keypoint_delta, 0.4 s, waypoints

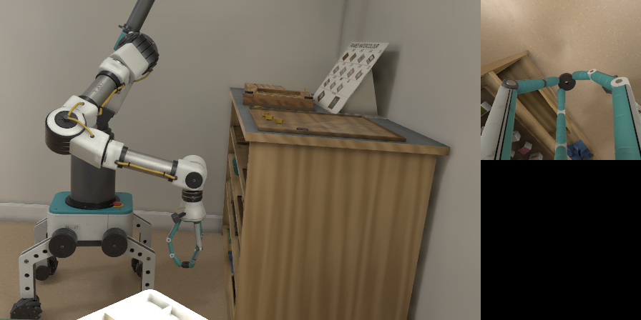R -99 650 1323, 2 100 1, -54 1 84, 22, tips 0 -10 199, 24 15 200, -13 8 199. Base. Camera 1016, 2 23 97, 100 -8 0

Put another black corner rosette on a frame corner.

R499391500491500512507499486t501507498i478490493m518495494 B500500500
